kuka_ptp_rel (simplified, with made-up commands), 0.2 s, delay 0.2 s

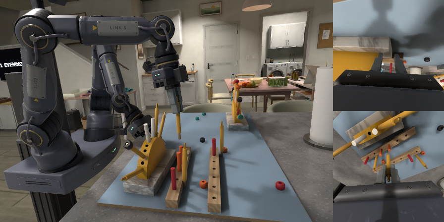R joints -8 27 11 73 -31 80 47, 541 -185 216, 16 -7 -98, 42 91 0, 11. L joints -60 43 -17 117 -109 24 132, 450 -87 55, 70 -21 -68, 26 97 -2, 30. Torso joints 526. Base. Camera 648 -762 361, -23 94 -25, 97 22 -7

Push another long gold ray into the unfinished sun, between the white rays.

R: PTP_REL {A1 0.32, A2 -5.02, A3 0.34, A4 5.00, A5 1.25, A6 -0.06, A7 -1.01}
R: GRIP(0.0)
L: GRIP(29.8)
